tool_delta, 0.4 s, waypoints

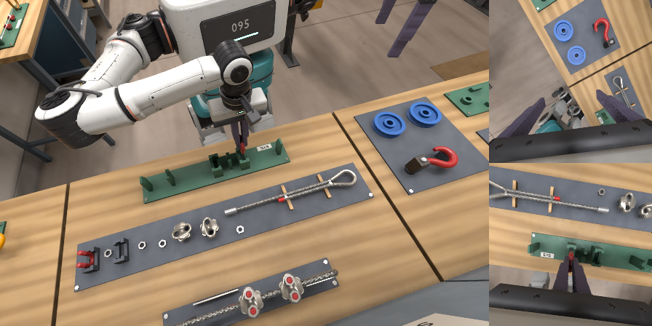R -35 527 360, 0 100 1, -96 0 -29, 9. L 343 347 550, 0 100 0, -7 0 -100, 128. Base. Camera 646, -4 87 48, 100 5 0

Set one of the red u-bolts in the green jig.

R501500507500500500491 L502499500500500499500 B500500500
